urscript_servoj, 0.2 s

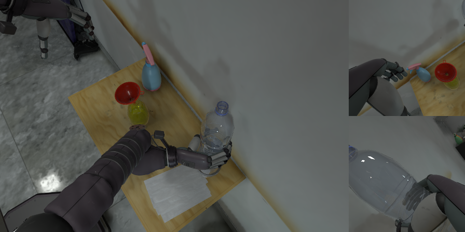R joints -10 65 4 78 39 -73 32, 843 -143 198, 98 13 -13, 15 -97 21, 27, tips 17 21 137, 19 66 138, 4 61 138, -13 68 136, -28 87 120. L joints -12 5 -4 109 -37 35 26, 597 267 365, 0 0 -100, -100 0 0, 114, tips 15 24 137, 21 -109 141, 4 -109 141, -13 -110 136, -28 -111 118. Torso joints 510. Camera 562 -266 870, 27 34 -90, 82 -57 3
servoj([-0.1734, 1.1319, 0.0682, 1.3587, 0.6775, -1.2757, 0.5622]) # right
rq_move(194) # right
set_thumb([0.017, 0.021, 0.137]) # right
set_index([0.019, 0.066, 0.138]) # right
set_middle([0.004, 0.061, 0.138]) # right
set_ring([-0.013, 0.068, 0.136]) # right
set_little([-0.028, 0.087, 0.120]) # right
servoj([-0.2007, 0.0862, -0.0637, 1.9033, -0.6507, 0.6150, 0.4573]) # left
rq_move(0) # left
set_thumb([0.015, 0.024, 0.137]) # left
set_index([0.021, -0.109, 0.141]) # left
set_middle([0.004, -0.109, 0.141]) # left
set_ring([-0.013, -0.110, 0.136]) # left
set_little([-0.028, -0.111, 0.118]) # left
set_torso([0.510])

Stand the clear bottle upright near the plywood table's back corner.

servoj([-0.1342, 1.2001, 0.0975, 1.2545, 0.6646, -1.2646, 0.6558]) # right
rq_move(227) # right
set_thumb([0.019, 0.054, 0.128]) # right
set_index([0.020, 0.049, 0.135]) # right
set_middle([0.004, 0.059, 0.137]) # right
set_ring([-0.012, 0.064, 0.134]) # right
set_little([-0.028, 0.085, 0.121]) # right
